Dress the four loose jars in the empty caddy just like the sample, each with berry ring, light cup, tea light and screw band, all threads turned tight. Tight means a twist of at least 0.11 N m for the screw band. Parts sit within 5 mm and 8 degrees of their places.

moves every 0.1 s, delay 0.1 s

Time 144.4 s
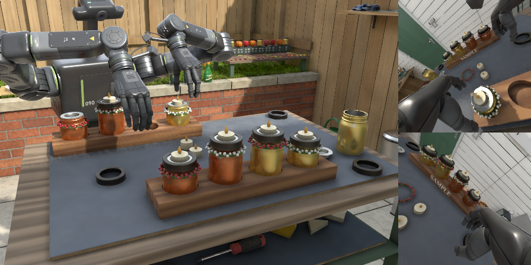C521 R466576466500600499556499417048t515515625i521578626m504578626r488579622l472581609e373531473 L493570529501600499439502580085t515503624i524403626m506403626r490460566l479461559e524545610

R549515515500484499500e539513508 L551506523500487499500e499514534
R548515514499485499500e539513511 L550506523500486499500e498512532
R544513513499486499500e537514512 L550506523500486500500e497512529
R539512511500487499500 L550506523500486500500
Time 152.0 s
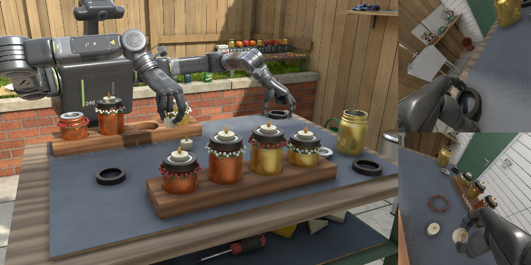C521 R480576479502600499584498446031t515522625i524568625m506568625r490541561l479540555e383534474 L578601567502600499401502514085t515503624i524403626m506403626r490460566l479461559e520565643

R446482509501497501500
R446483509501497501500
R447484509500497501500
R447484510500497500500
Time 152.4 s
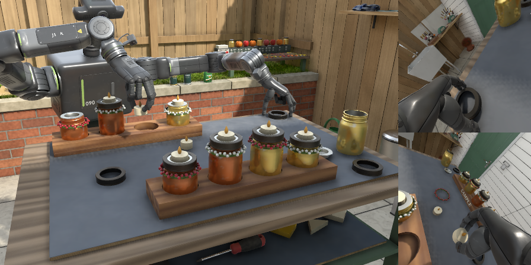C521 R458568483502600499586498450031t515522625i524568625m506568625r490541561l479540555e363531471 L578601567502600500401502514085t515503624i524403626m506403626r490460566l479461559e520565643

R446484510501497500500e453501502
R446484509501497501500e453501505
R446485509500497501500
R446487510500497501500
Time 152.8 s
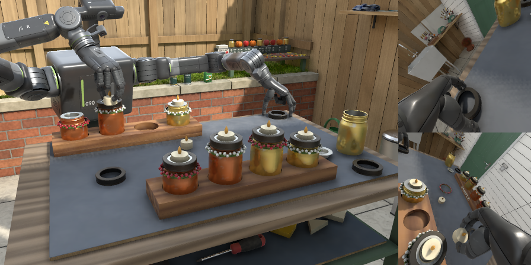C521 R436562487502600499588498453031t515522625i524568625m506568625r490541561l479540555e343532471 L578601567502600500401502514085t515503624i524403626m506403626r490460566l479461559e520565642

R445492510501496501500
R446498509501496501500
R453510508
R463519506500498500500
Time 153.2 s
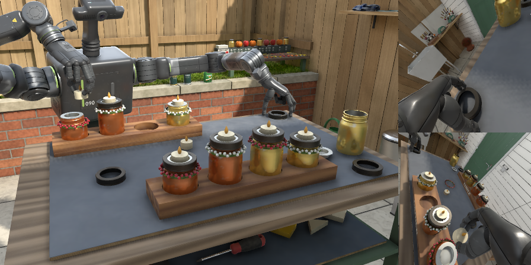C521 R415560490502600499590498457031t515522625i524568625m506568625r490541561l479540555e324538474 L578601567502600499401502514085t515503624i524403626m506403626r490460566l479461559e520565642

R478521504
R491516502
R498509501
hold
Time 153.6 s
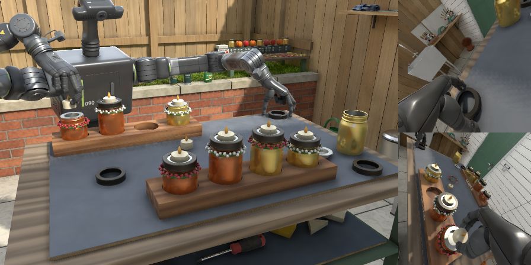C521 R407568492502600499591498459031t515522625i524568625m506568625r490541561l479540555e314546477 L578601567502600500401502514085t515503624i524403626m506403626r490460566l479461559e520565642

hold
hold
R499504500
R500509499e498500502
R500514499
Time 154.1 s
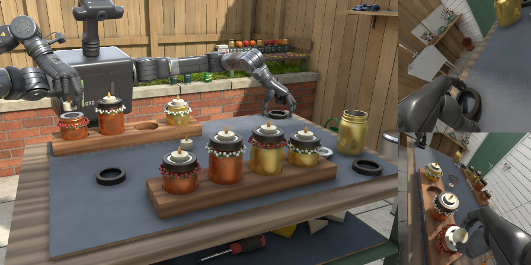C521 R408569492502600499591498459031t515522625i524568625m506568625r490541561l479540555e313546477 L578601567502600500401502514085t515503624i524403626m506403626r490460566l479461559e520565642

R500514500
R499512500
R499508500
hold
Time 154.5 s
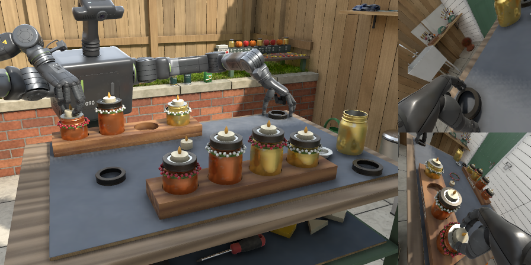C521 R408575491502600499591498459031t515522625i524568625m506568625r490541561l479540555e312548477 L578601567502600500401502514085t515503624i524403626m506403626r490460566l479461559e520565642

hold
hold
hold
Rt501503500i499498500m500499500 Lt500495500i500503499m500504499
Rt500501500i500499500m500499500
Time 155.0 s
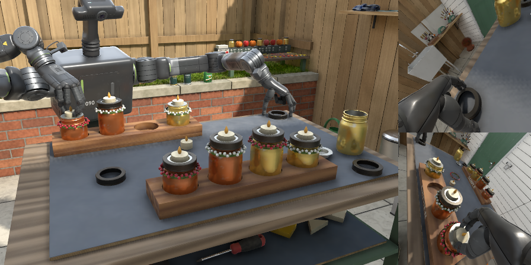C521 R408576491502600499591498459031t515522625i524568625m506568625r490541561l479540555e312548477 L578601567502600500401502514084t515503624i524403626m506403626r490460566l479461559e520565642

Rt500499500i500501500m500501500 Lt500495500i500503500m500504500
Rt500499500i500502500m500502500 Lt500495500i500506500m500505500
Rt500498500i500503500m500503500 Lt500495500m500505500
Rt500497500i500503500m500503500 Lt500495500m500505500
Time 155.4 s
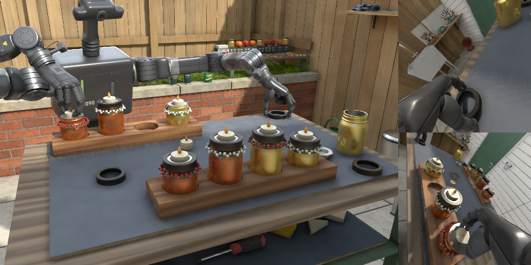C521 R408576491502600499591498459034t515521625i524570626m506570626r490541561l479540555e312548477 L578601567502600500401502514072t515496624i524410625m506409625r490460566l479461559e520565642

Rt500493500i500508500m500508500r500500502l500500502 Lt500499500i500501500m500501500
Rt500495500l500499503 Lt500487500i499506500m500505500r500500499l500500499
Rr500499503 Lt501474498i499512500m500511499r500500497l500500497
Rr500500502l500499503 Lt502466496i499517500m500516498l501500497
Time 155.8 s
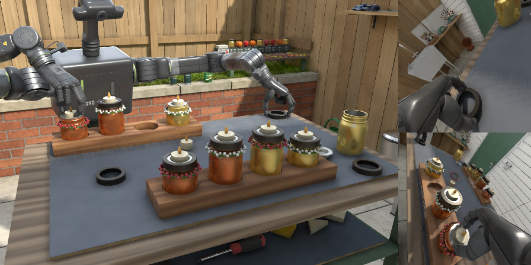C521 R408575491502600499591498459048t515515625i524578626m506578626r490541563l478540557e312548477 L578601567502600500401502514069t515495624i524411625m506411625r490460565l479461559e520565642

Rr500500502 Lr500500497
Rr500500502 Lt502467495i499519499m500518497r500500497l501499498
R499500501 L499495500t502466495l500500498
L499490500i498518499r500500497l500500498
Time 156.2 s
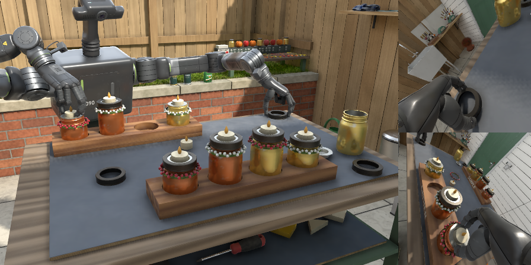C521 R408575491502600499591498459049t515514625i524579626m506578626r490540565l478539559e312548477 L578601567502600500401502514067t515494625i524412626m507412625r490460561l479460556e520565642

R499501500 L493484498500498500500r500500497l500500498
L483479493500494500500
L471476487500489500500r500499498l500499498e505490486
L461475482500486500500e506487480
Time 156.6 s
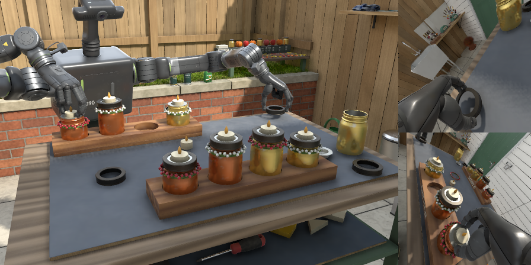C521 R408576491502600499591498459049t515514625i524579626m506578626r490540566l478539559e312548477 L574595565502600499400502509067t515494625i524412626m506412625r490460559l479460553e521564641

R498496501 L454476479501483500500e508487472
R498491501 L451478478501482500500r499499499l500499499e508485467
R499485500 L453480479501482500500
R499478500 L458481480500484500500e504479466
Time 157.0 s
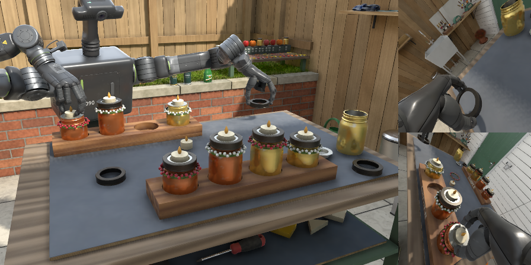C521 R408574491502600499591498458049t515514625i524579626m506578626r490540566l478539559e312548477 L556586556502600500401502485067t515494625i524412626m506412625r490459557l478459552e524559630

R499475502e503494499 L460484481500486501500t503466495r500499499l500499499e498464470
R499468501500502500500e508485500 L457482480500485501500e489447470
R499463500500504500500 L454481481500483501500e483440468
R499464501500507500500 L452478479500482500500e477440463
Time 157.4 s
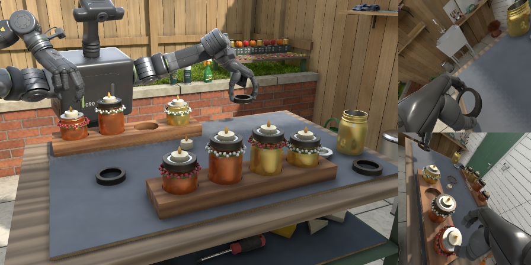C521 R408563491502600499590498457049t515514625i524579626m506578626r490540566l478539559e314544477 L539579548502600501407502464067t516494625i524412626m506412625r490458556l478458551e523545618

R499475501500509500500 L451480479500481500500e472446460
R500486501500509500500 L452480478500481500500e469454459
R500492500500507500500 L451480477500481501500e465459459
R499497501500504500500 L452481478500482501500e463465461
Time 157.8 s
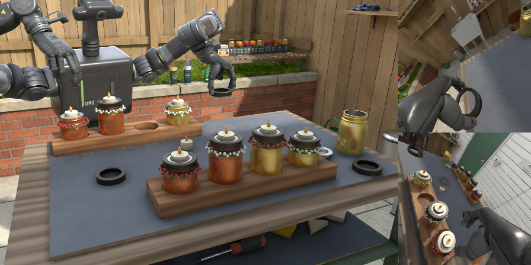C521 R408554491501600499585498447049t515514625i524579626m506578626r490540566l478539559e318537478 L519571539502600501420502440067t516494625i524412626m506412625r490458556l478458551e512522602

L451481478500482501500e459468462
L450483478500482501500e456472464
L451486479500482501500e455477465
L455492480500483500500e460485468
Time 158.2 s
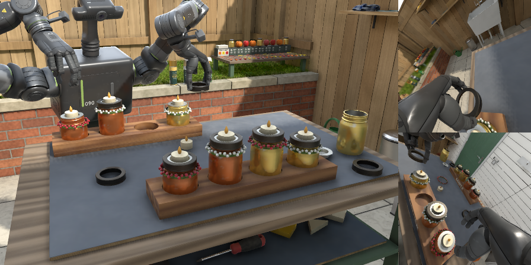C521 R408553491501600499583498445049t515514625i524579626m506578626r490540566l478539559e319536478 L499564529501600502438502421067t516494625i524412626m506412625r490458556l478458551e495508586

L459499482499485500500e468493471
L473507489499490501500e482500480
L487510496500495501500
L497507500500498501500
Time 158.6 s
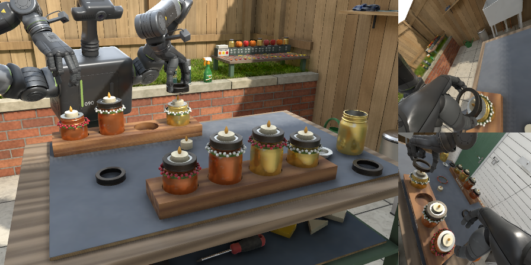C521 R407554491501600499583498445049t515514625i524579626m506578626r490540566l478539559e319536478 L484565522502600502454502411067t516494625i524412626m506412625r490458556l478458551e482504575

hold
hold
hold
hold
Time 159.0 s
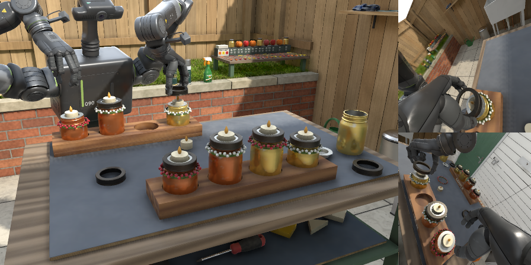C521 R408553491501600499583498445049t515514625i524579626m506578626r490540566l478539559e319536478 L484566522501600502455502411067t516494625i524412626m506412625r490458556l478458551e482505574

hold
R502499502 L502500502
L502500503
hold
L501499502
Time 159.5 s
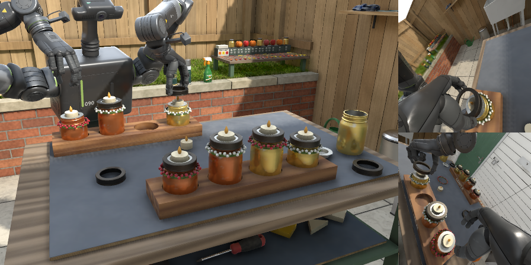C521 R408553491501600499583498445049t515514625i524579626m506578626r490540566l478539559e319536478 L484566522501600502455502411067t516494625i524412626m506412625r490458556l478458551e482505574

hold
hold
L500503502498500501500
L500507504495500502500t501466495m499516498r500499500
L501511506492500504500
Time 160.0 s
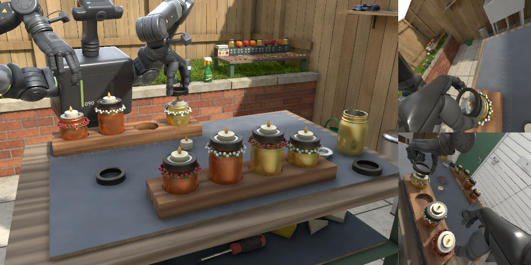C521 R408553491502600499583498445049t515514625i524579626m506578626r490540566l478539559e319536478 L484567522500600500455500411067t516494625i524412626m506412625r490458556l478458551e483505574

L502514506490500505500
L502514505491500505500
L501510504494500504500
L501507502496500502500
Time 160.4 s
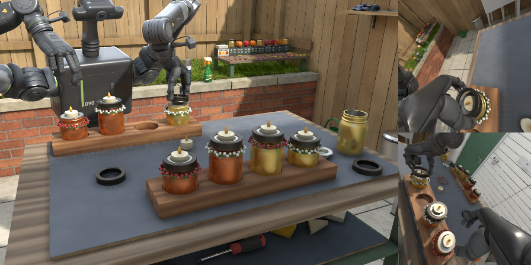C521 R408553491501600499583498445049t515514625i524579626m506578626r490540566l478539559e319536478 L485573524494599488455486412067t515494625i524412625m506412625r490457556l478458551e488505581

L501505501
L499504500
L498501498
L498500497502500499500
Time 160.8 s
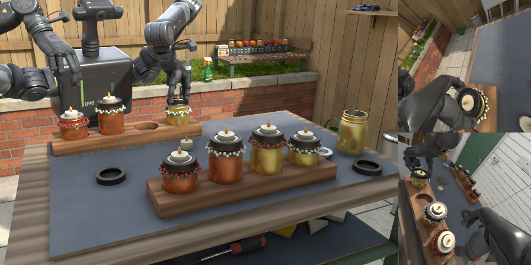C521 R408553491501600499583498445049t515514625i524579626m506578626r490540566l478539559e319536478 L484575523493599485455484412067t515494625i524412625m506412625r490457556l478458551e490506582

L498500498505500498500
L499501499507500496500
L499501499508500496500
L499501500508500496500
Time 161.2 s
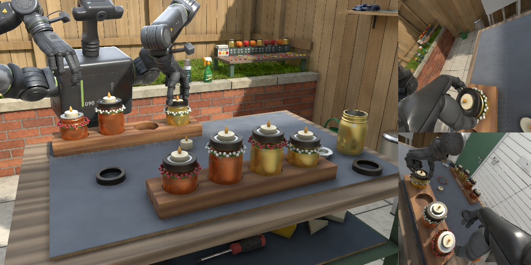C521 R408553491501600499583498445049t515514625i524579626m506578626r490540566l478539559e319536478 L484576522497600493455492411067t515494625i524412625m506412625r490457556l478458551e488507577

L500501501507500496500
L500500502504500497500
L500499502502500499500
hold
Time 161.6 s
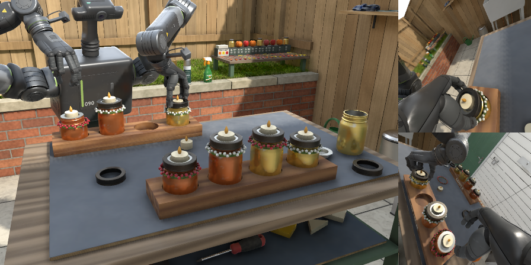C521 R408553491502600499583498445049t515514625i524579626m506578626r490540566l478539559e319536478 L484576522501600501455502411067t515494625i524412625m506412625r490457556l478458551e485508572

hold
L501501501
L501502501
L500503502
L500503502500501500500
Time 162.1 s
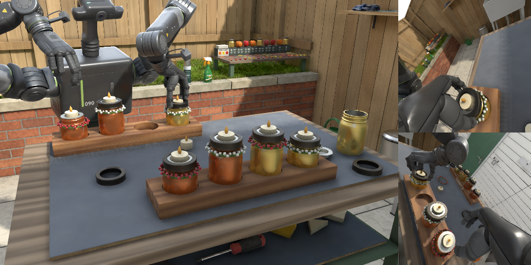C521 R408553491501600499583498445049t515514625i524579626m506578626r490540566l478539559e319536478 L484577522501600502455502411067t515494625i524412625m505412625r490457556l478458551e485508572

L500504501500506500500
L500505501500514500500e500498503
L500505501500527500500e501495508
L500505501500539500500e505494515
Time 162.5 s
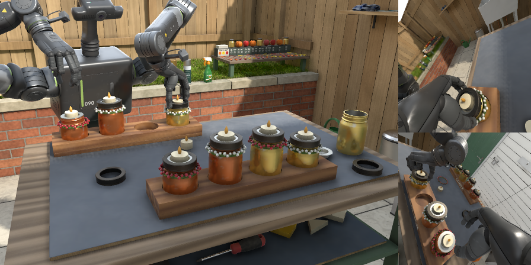C521 R408553491502600499583498445049t515514625i524579626m506578626r490540566l478539559e319536478 L484577523501600501447502415067t515494625i524412625m505412625r490457556l478458551e485507573

L500505501500548501500e511495522
L500505502501554501500
L500505502501555500500e531509530
L500505501500555500500e538517533
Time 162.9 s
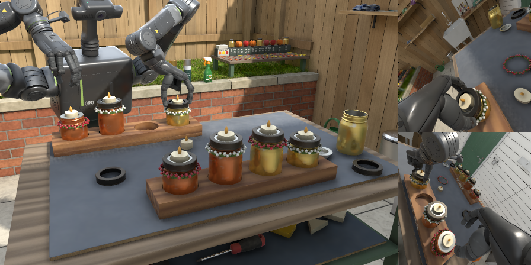C521 R408553491502600499583498445049t515514625i524579626m506578626r490540566l478539559e319535478 L484577523501600500407502463067t515494625i523412625m505412625r490457556l478458551e489505581

L500505501500556501500e545528535
L500505502500556500500e544533539
L500505502500555500500m501517497e539536542
L500505501500556500500e534538544
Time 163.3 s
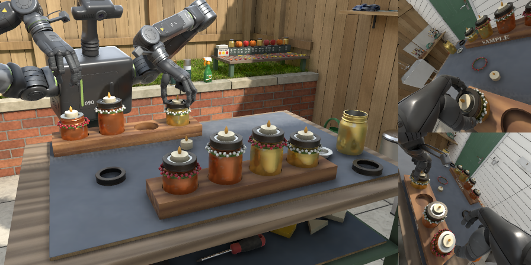C521 R408553492502600499583498445049t515514625i524579626m506578626r490540566l478539559e319535478 L484578523501600499408502539067t514494625i523412625m505412625r490457556l478458551e505514596

L500505501500556500500e530541543
L500505502500556500500e524541538
L500505502500551500500e518537529
L500505501500546500500e513531518
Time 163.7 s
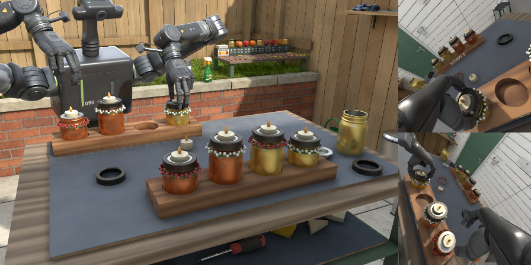C521 R408553492502600499583498445049t515514625i524579626m506578626r490540566l478539559e319536478 L484578523501600499463502593067t514494624i524412625m506412625r490457556l478458551e517530613

L500505501500535500500
L500505501500523501500
L499505501500512501500
hold
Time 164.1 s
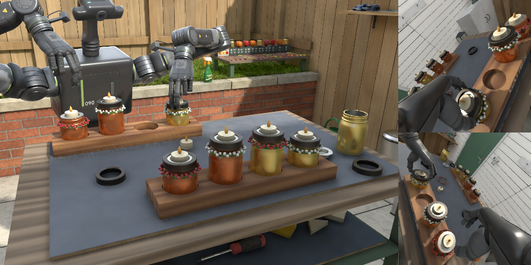C521 R408553492502600499583498445049t515514625i524579626m506578626r490540566l478539559e319536478 L484578523500600498512502599067t514494624i524412625m506412625r490457556l478458551e521539618

hold
L500502500t503474497i499513499m500512498
L500500500501500500500t501491500i499504500m500504500
Lt500501500i500499500m500499500
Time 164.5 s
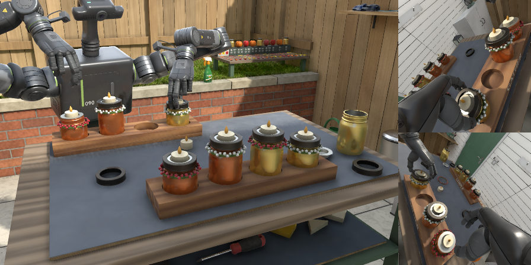C521 R408553492501600499583498445049t515514625i524579626m506578626r490540566l478539559e319536478 L484578523500600498516502599067t514494624i524412625m506412625r490457556l478458551e521539618

L499500501500499500500i500498500
L500500501499494500500t499501500i500498500m500498500
L500500501500486500500t500501500i500498500m500498500
L499499501500473500500t500505500i500495500m500494500r500501501l500501501
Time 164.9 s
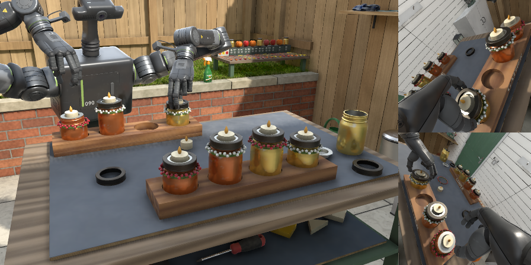C521 R408553491501600499583498445049t515514625i524579626m506578626r490540566l478539559e319536478 L484578523500600498513502599072t514497624i524410625m506410625r490457556l478458551e521539618

L499499501500461500500t501506500i500493500m500493500r500500503l501503503e489473490
L499499501500452499500r500501504l501503504
L499499500500447500500r500501503l501501505
L499499500500446500500r500503504l500500504e474461460
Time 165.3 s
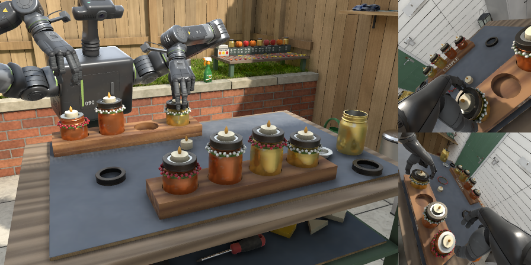C521 R408553492501600499583498445049t515514625i524579626m506578626r490540566l478539559e319535478 L484578523500600499463501593084t514503624i524403625m506404625r490458559l478461553e517530614

L500499500500444500500r500502504l500500502
L500498500500444499500r500502503l500500502e466467453
L499499501500444499500r500500502
L499499501500445500500r500500502l500500502e467482456
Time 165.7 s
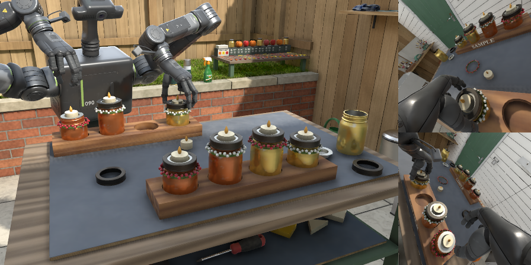C521 R408553491501600499583498445049t515514625i524579626m506578626r490540566l478539559e319536478 L484578523501600499409501540086t515504624i524403625m506403625r490461564l478461557e506515597

L499500501500445500500
L500499501500444500500r500499501l501500501
L500500502501446500500r500499501e478498468
L500500502500449501500e475493476
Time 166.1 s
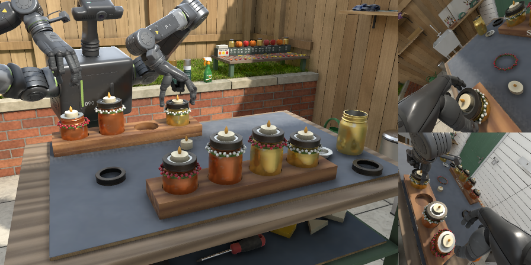C521 R408553491501600499583498445049t515514625i524579626m506578626r490540566l478539559e319536478 L484578523502600500407502464086t515504624i524403625m506403625r490460565l478461559e495510580

L500499501500455500500
L500498501500466500500
L500500502500478500500
L501499502500490500500
